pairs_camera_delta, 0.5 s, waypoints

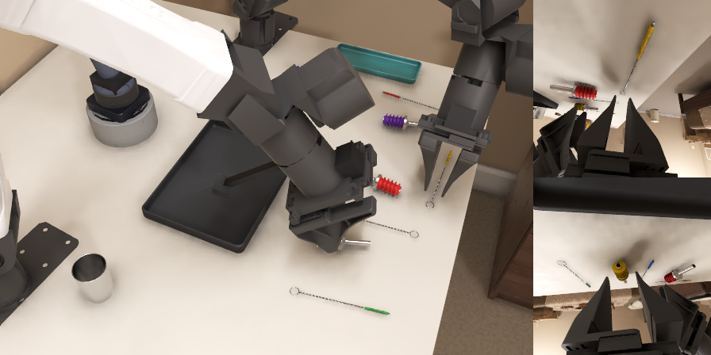R 78 67 679, 57 61 55, 14 -74 66, 43. L 228 11 733, -27 93 26, 89 34 -31, 20. Camera 580, -1 -67 -75

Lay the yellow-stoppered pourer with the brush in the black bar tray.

R: position x=-2 y=+8 z=+10 rotation rx=+0.1 ry=-0.1 rz=+0.0 | L: position x=+0 y=+8 z=+8 rotation rx=-0.1 ry=-0.1 rz=+0.1
